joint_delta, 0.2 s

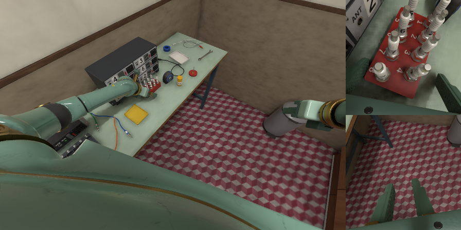R joints 44 64 -45 130 76 -94 78, 461 -278 1065, 57 7 -82, 11 -99 -1, 28. L joints 30 43 -45 76 50 -44 33, 559 349 820, 60 -8 -80, -12 -99 1, 108. Torso joints 409. Base. Camera 107 22 1431, 49 17 -86, 33 -94 0

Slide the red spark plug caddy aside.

L502496499493499503497500 B500500500
